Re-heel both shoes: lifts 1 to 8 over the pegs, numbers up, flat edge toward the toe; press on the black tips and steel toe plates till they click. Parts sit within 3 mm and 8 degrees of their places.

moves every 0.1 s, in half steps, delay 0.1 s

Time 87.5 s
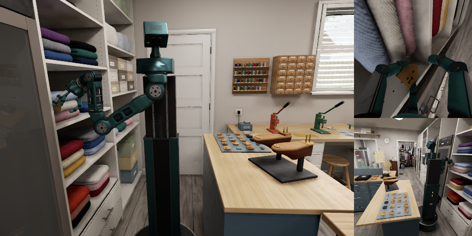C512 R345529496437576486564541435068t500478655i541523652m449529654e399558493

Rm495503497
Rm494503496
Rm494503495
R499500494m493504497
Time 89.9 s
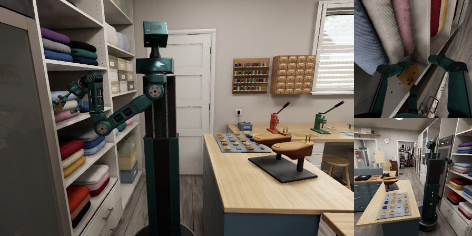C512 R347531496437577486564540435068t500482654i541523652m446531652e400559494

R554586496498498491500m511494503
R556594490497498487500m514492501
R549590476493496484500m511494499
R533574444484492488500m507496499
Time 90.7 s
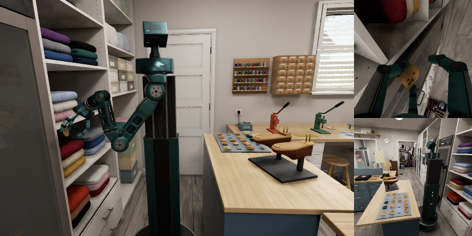C512 R362560476449579465575520436069t500483654i541523652m445532653e421581490

R525502393466488498500m509495499
R529494394464488496500m511494499
R531488394462488495500m514492500
R532482397462488495500m516491500
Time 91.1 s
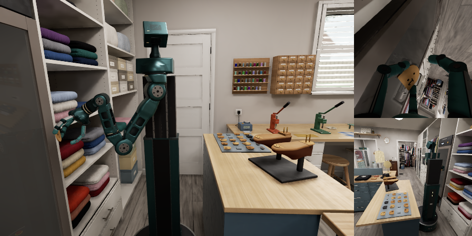C512 R368559452455568442580502440068t500482654i541523652m446531651e427583484

R536476399463488493500m516491501
R541474401461490489500
R547472402460490487500
R551472405460490485500
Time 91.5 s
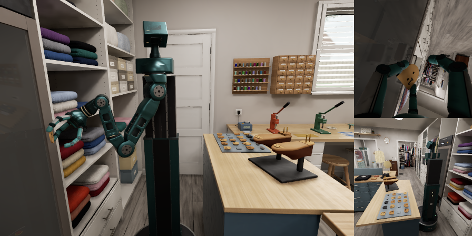C512 R376554430463551422584482448068t500480655i541523652m448530652e430583478

R552472407461490481500
R556470408460490476500
R560470411461490474500
R565470412462490471500
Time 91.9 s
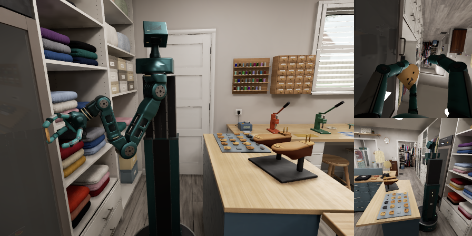C512 R387547410475531408582456463068t500480655i541523652m448530652e434583472

R569470415464492467500
R570470420466492461500
R572470420467492457500
R575470423470492454500
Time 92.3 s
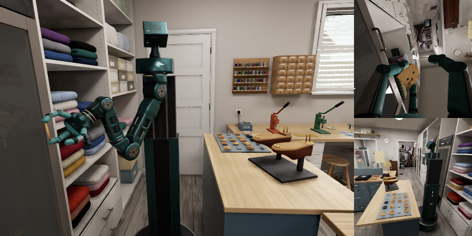C512 R402540392486511402569430482068t500480655i541523652m448530652e439583466

R579470424472494452500
R581472426475494449500
R584472429476494443500
R586472432481494440500
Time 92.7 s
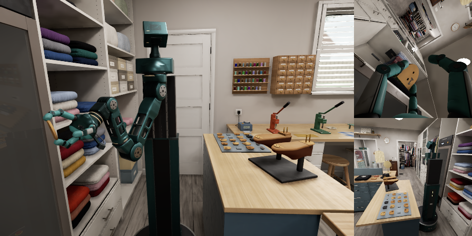C512 R419534376492495400540408501068t500480655i541523652m448530652e444581459

R589472434485494439500
R592474439490496438500
R595476444494496435500
R599476447499496434500
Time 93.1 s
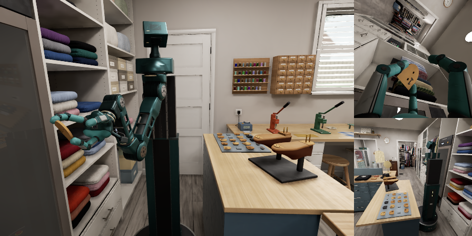C512 R438528362491489401496401511068t500480655i541523652m448530652e451577450

R600476451502496437500
R591478463504496446500
R574482474506496456500
R542490485504498474500
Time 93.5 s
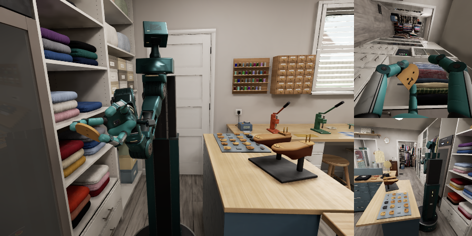C512 R458524353490495401455411509068t500480655i541523652m448530652e460571441

hold
hold
hold
hold
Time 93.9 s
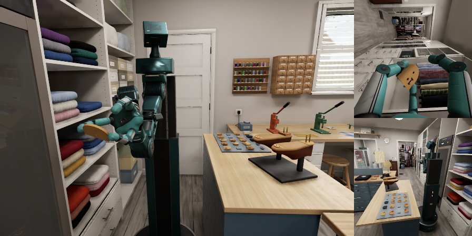C512 R462523351490497401448415508068t500480655i541523652m448530652e462569439

B501500500
R502500500 B509500500
B523500500
B539500500
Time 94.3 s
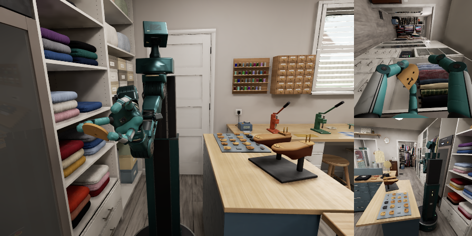C512 R462523351490497401448415508068t500480655i541523652m448530652e462569438

B550500500
B556500500
B555500501
B549500501
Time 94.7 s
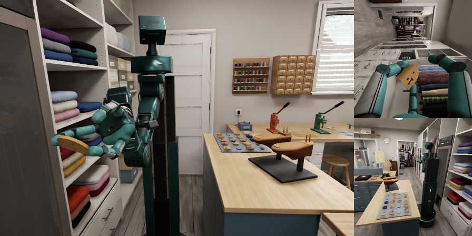C512 R460524327490497401448415508068t500480655i541523652m448530652e461569419

B538500500
B522500500
B507500501
R500494510 B500500505
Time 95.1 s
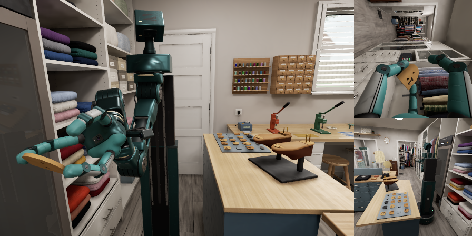C512 R460524313490497401448415508068t500480655i541523652m448530652e461569402

B500500512
B501500520
B501500527
R502504492 B502500534
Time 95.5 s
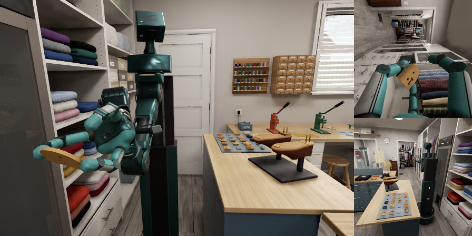C512 R467523315494497400448415506068t500480655i541523652m448530652e463569402

B503500540
R503498503 B503500546
B503500552
B504500558
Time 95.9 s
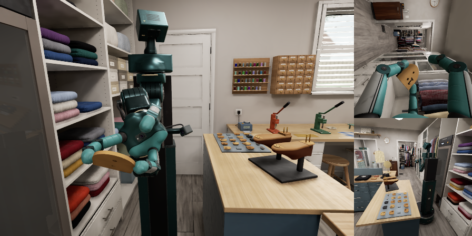C512 R488523314506497400448415499068t500480655i541523652m448530652e473569400

B504500563
R503502499 B504500567
B505500572
R501498503500498500500 B505500576
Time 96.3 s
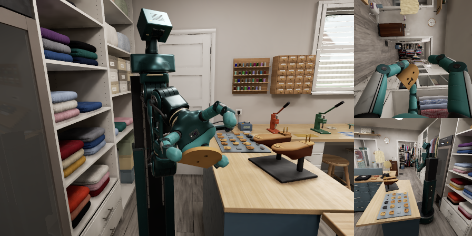C512 R520523319525497403449415490068t500480655i541523652m448530652e488569401

R502498501 B505500579
B505500582
B506500584
B506500587
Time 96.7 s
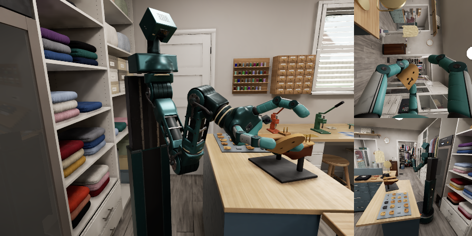C512 R557523333547497412453415478068t500480655i541523652m448530652e507569405

B505501588
B505501589
B505501588
B506501588
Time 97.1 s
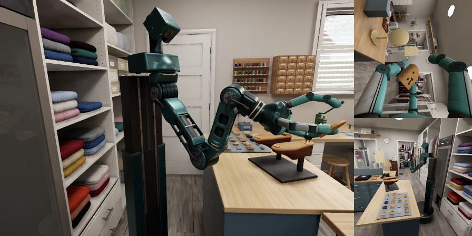C512 R589523354565497424459415468068t500480655i541523652m448530652e526569415

B506501586
B506500584
B505500583
B505500580
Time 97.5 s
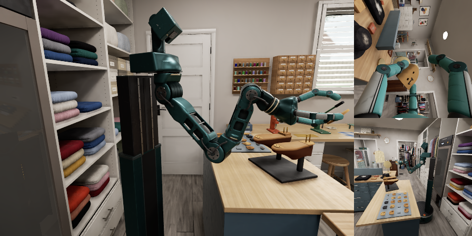C512 R622523390584497446470415457068t500480655i541523652m448530652e542569429

B505500576
B505500572
B504500568
B504500563
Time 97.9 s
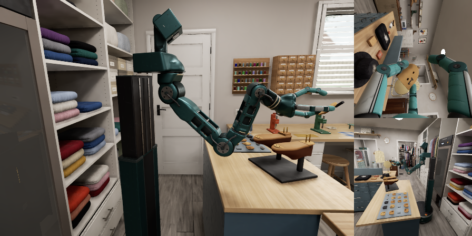C512 R639523424594497465480415452068t500480655i541523652m448530652e553569444

R498500498 B503500556
B503500552
B503500546
B503500540
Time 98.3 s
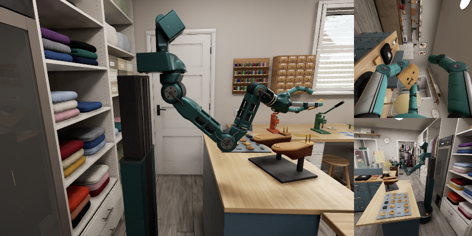C512 R646523451598497481488415449068t500480655i541523652m448530652e559569457

B502500533
R500500498 B502500526
B501500519
B501500512
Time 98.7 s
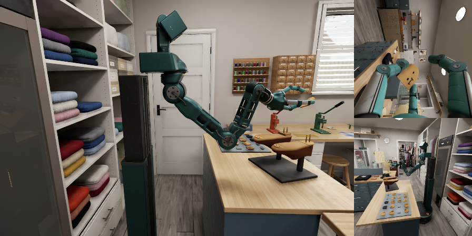C512 R649523466599497490492415448068t500480655i541523652m448530652e561569466

R499500498
R499500498500502500500
R500500498
hold
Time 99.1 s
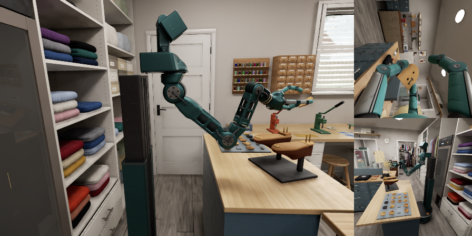C512 R649523468600497491493415448068t500480655i541523652m448530652e562569467

hold
R512520503503500511500
R524542502505500520500
R532552504507498529500
R534554504510498533500
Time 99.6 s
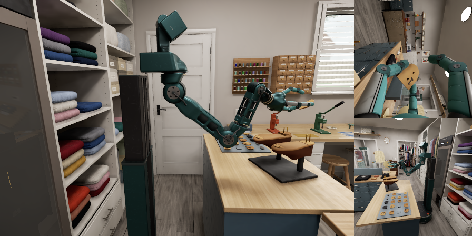C512 R652527468599504491499416446068t500480655i541523652m448530652e563568468

R538546503514500536500
R541542502514500534500
R543538502514500534500
R543540502516500535500
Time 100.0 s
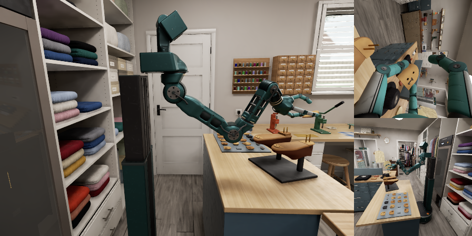C512 R660538469595529493519423439068t500480655i541523652m448530652e568561467

R541542502514500534500
R535548500512498534500
R526554502508496535500
R518558502506496536500
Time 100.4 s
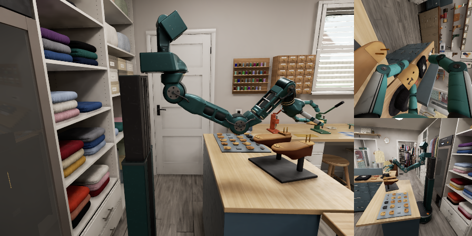C512 R668548469585552497537437432068t500480655i541523652m448530652e575549465

R511558505505496532500
R507550506504496526500
R501532502503496515500
R500510502501498506500
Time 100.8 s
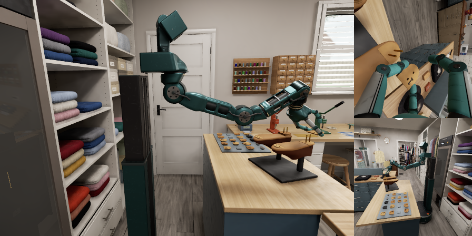C512 R670560470571570502552449431068t500480655i541523652m448530652e579539465

R498502500
hold
R501500504
R504502526
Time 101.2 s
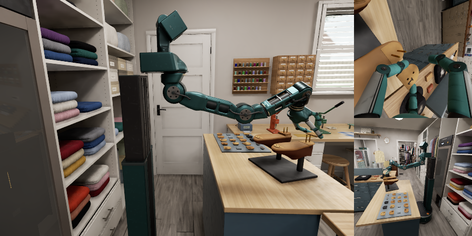C512 R670562470569572503554451432068t500480655i541523652m448530652e580537465

R506504551
R507508564
R508508562
R505508538
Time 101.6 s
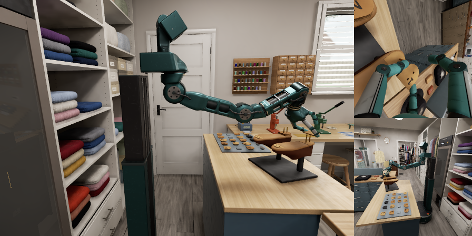C512 R671563479569572503554451431068t500480655i541523652m448530652e580537470

R501506513
R500508498
R500508498
R500510500
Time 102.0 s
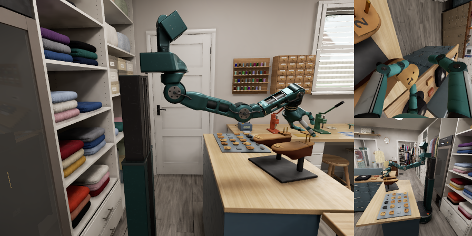C512 R672564484569572503554451432068t500480655i541523652m448530652e580538472

R500512502
hold
hold
hold
